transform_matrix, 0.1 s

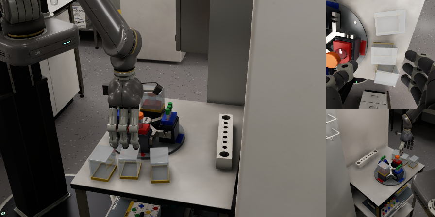R 601 -41 988, -1 0 -100, 56 -83 0, 98, tips 0 -62 176, 30 60 178, 0 60 178, -30 60 178. Base. Camera 1343 -735 1637, -57 65 -50, 76 65 -2
matrix: 0.829 0.559 -0.005 0.601 0.559 -0.829 0.001 -0.041 -0.004 -0.004 -1.000 0.988; gripper: 0.098; thumb: 0.000 -0.062 0.176; index: 0.030 0.060 0.178; middle: 0.000 0.060 0.178; ring: -0.030 0.060 0.178
base: 0.000 0.000 0.000

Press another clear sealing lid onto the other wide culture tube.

matrix: 0.825 0.565 0.002 0.606 0.565 -0.825 -0.003 -0.050 0.000 0.003 -1.000 0.953; gripper: 0.099; thumb: 0.000 -0.063 0.175
